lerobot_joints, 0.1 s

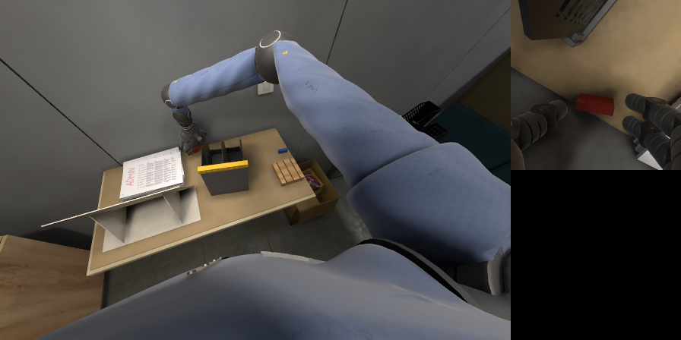R joints 90 -9 -117 69 -59 0 36, 821 278 986, 17 7 -98, -69 72 -7, 70, tips 0 -47 176, 15 45 178, -15 45 178. Torso joints 927. Base. Head -5 56. Camera 130 -7 1730, 55 -5 -83, -9 -100 0
{"j1.pos": 90.1, "j2.pos": -9.2, "j3.pos": -117.2, "j4.pos": 68.6, "j5.pos": -59.0, "j6.pos": 0.3, "j7.pos": 36.4, "grip.pos": 46, "thumb_x.pos": 0.0, "thumb_y.pos": -46.9, "thumb_z.pos": 176.4, "index_x.pos": 15.2, "index_y.pos": 45.3, "index_z.pos": 178.1, "middle_x.pos": -15.2, "middle_y.pos": 45.1, "middle_z.pos": 178.0, "t1.pos": 926.5, "forward.pos": 0.0, "left.pos": 0.0, "turn_left.pos": 0.0, "pan.pos": -5.0, "tilt.pos": 56.1}

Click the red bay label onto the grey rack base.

{"j1.pos": 88.8, "j2.pos": -9.8, "j3.pos": -118.0, "j4.pos": 66.4, "j5.pos": -58.3, "j6.pos": 1.4, "j7.pos": 35.6, "grip.pos": 41, "thumb_x.pos": 0.0, "thumb_y.pos": -42.4, "thumb_z.pos": 176.4, "index_x.pos": 15.2, "index_y.pos": 40.8, "index_z.pos": 178.1, "middle_x.pos": -15.2, "middle_y.pos": 40.6, "middle_z.pos": 178.0, "t1.pos": 926.3, "forward.pos": 0.0, "left.pos": 0.0, "turn_left.pos": 0.0, "pan.pos": -5.0, "tilt.pos": 56.1}
